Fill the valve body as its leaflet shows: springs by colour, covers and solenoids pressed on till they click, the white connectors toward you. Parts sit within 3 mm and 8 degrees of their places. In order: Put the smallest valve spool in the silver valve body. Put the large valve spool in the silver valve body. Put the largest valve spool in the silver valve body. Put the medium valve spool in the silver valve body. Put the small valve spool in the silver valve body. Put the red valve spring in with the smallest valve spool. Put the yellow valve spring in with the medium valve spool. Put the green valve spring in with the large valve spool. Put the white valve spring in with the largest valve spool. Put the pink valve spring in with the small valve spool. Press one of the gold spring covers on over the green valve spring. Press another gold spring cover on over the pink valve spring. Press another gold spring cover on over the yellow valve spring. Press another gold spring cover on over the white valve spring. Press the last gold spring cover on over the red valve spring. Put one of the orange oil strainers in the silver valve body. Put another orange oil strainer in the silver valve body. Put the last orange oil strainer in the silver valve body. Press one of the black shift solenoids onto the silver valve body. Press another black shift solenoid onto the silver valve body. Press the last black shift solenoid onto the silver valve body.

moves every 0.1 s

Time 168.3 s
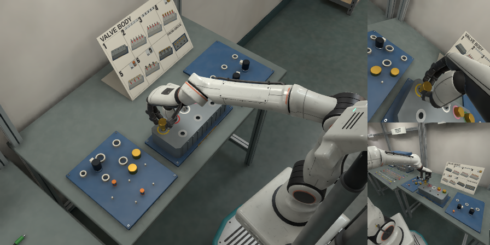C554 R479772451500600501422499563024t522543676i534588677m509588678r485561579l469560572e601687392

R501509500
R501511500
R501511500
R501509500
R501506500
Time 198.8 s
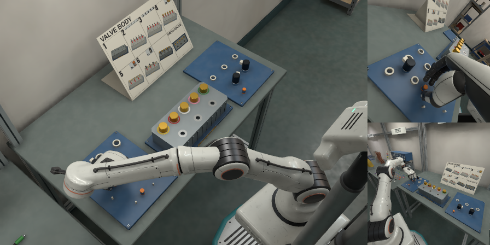C554 R436794402500600500541500591028t522542677i534591678m509591678r486557594l470555585e530723383

R501505500
R501503500
hold
hold
Rt500503500i500498500m500498500
Rt500507500i500494500m500495500
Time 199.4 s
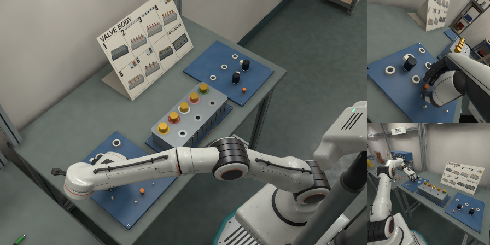C554 R436795402500600500541500591025t522544677i534590678m509590678r486557594l470555585e530723383

Rm500494500
Rt500506500i500494500m500494500
Rt500505500i500494500m500494500
Rt500505500i500494500m500494500
Rt500505500i500494500m500494500
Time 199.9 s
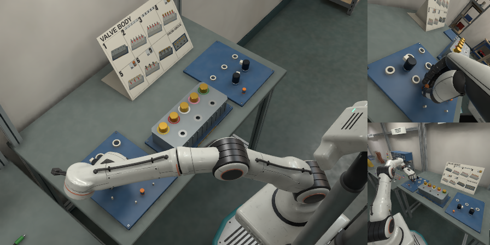C554 R436795402500600500541500591008t522552677i534581679m509580679r486557594l470555585e530723383

Rt500502499i500498499m500499499
Rt500506498i499498499m500498498r500500499l500500499
Rt500508497i499498499m500498498r500500496l501500496
Ri499497499
Ri499496499m500496499r500500496l501501496
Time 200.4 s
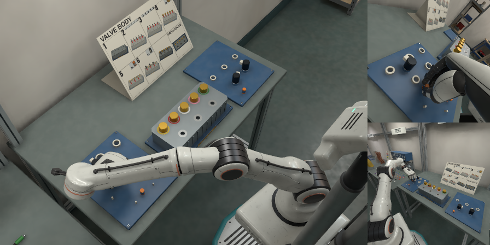C554 R436795402500600500541500591006t522553676i534580678m509580678r486557590l470555581e530723383

Rr499500496l501501496
R502493500r499500496
R502486500r500501496l500501497
R501480500
R501479500r500501497l500501497
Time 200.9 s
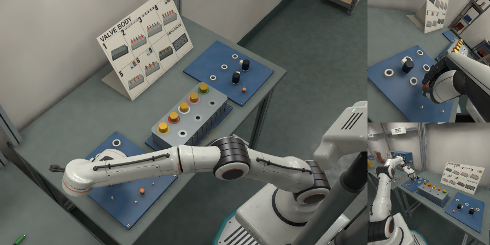C554 R436789402499600500541500591006t522553677i534580679m509580678r486558584l470557576e531723383

R501485501
Rr499502498l500501498
R502499500
hold
hold
hold
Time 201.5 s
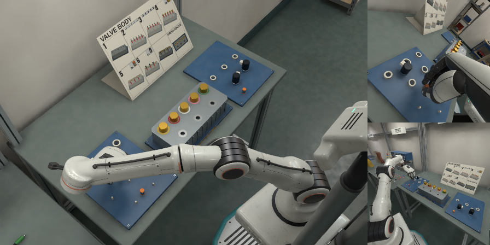C554 R436787402500600500541500591006t522553677i534580679m509580678r486559582l469559574e531722383

R508489505500498500500
R515479510500495500500
R525476517500492501500
R532483521500490500500
R537487524500488500500
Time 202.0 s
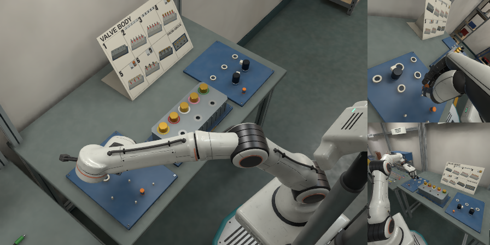C554 R444780408499600500532501595006t522553677i534580679m509580678r486559582l469559574e544708386

R539491526500486500500
R542492528501484500500
R544493529501483500500
R544493529501482500500
R544493530501482500500
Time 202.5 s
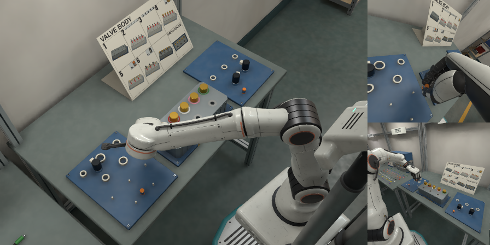C554 R468775425499600499498501600006t522553677i534580679m509580678r486560582l469559574e575691392

R545493530500483500500
R546493531500483500500
R544494530501485500500
R542497529501488500500
R535502524501491500500
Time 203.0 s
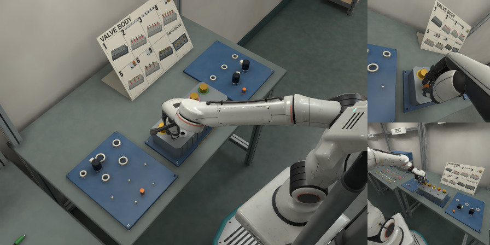C554 R491773441499600499468501595006t522553677i534580679m509579678r486560582l469559574e606687391

R525507516501495500500
R514508509
R505505504
hold
hold
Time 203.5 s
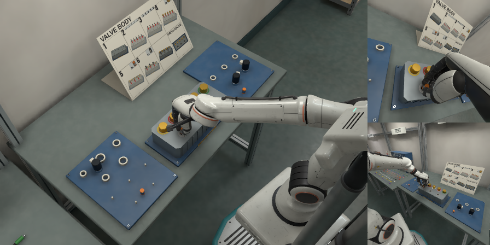C554 R498776446499600499464500593006t522553676i534580679m509579678r486560582l469559574e612687389

R501499500500500500500
hold
hold
R500500501
R500501501501500500500
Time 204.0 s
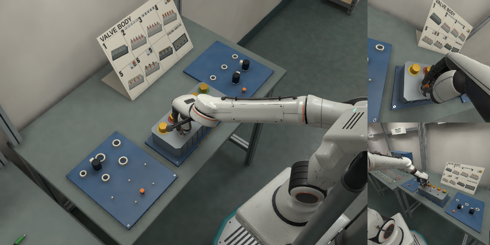C554 R498776446499600500464500593006t522553676i534580679m509579678r486560582l469559574e612687389

R500502501
R501503500
R501503500t501506498r500501499
R501503500
R501503500
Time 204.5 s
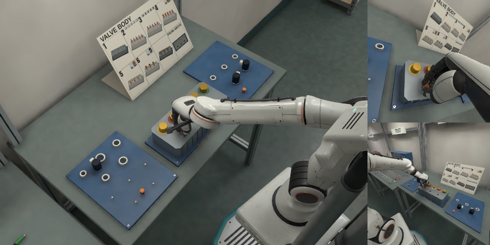C554 R498778446499600500464499593006t522553676i534580679m509579678r486560581l469559574e611687389

R501503500
hold
hold
hold
Rt500503499i500498499m500498499
R500500501t500501500i500499500m500499500
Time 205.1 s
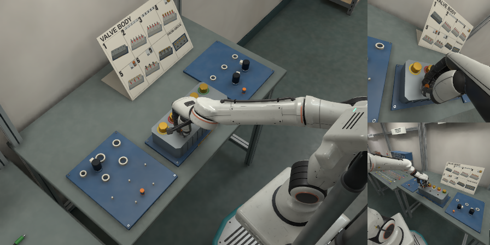C554 R498779446499600500464499593006t522553676i534580678m509579678r486560581l469559574e611687389

Rt500499500i500501500m500501500
R501500500t500499500i500502500m500502500
Rt500498500i500503500m500503500
R501499500t500497500i500503500m500503500
Rt500492500i500508500m500509500r500498504l500499502
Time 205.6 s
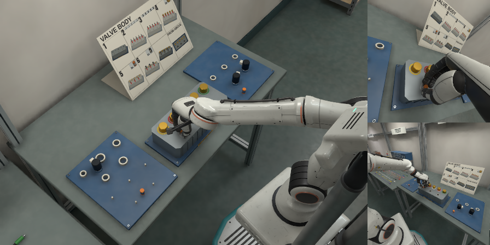C554 R498779446499600500464499593012t522550677i534583679m509583678r486560581l469559574e611687389

Rt500492500i500508500m500509500r500498506l500499505
Rl500499504
Rl502497505
Rr500500503l501498505
Rm500500499l501498504
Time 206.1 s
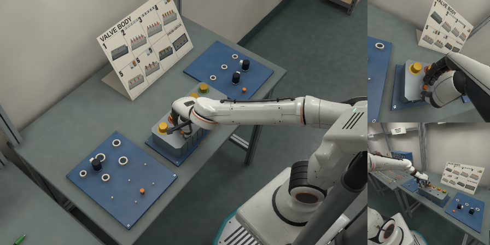C554 R498779446499600500464499593028t521542677i534591679m509591678r486558588l470555581e611687389

R500495499r500500503l500500503
R499486498r500500503
R494482490500499500500r500500503l500501502
R485486478500497500500r500499502
R477495467500495500500
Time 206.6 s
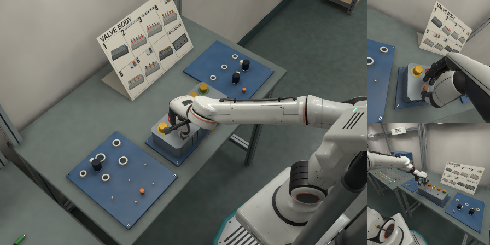C554 R494773441498600501462499593028t521542677i534591679m509591678r486558593l469555585e611687390

R474503462500494500500r500499501
R473508460499494500500
R473510461499493500500
R473511460499493500500
R474512460499493500500
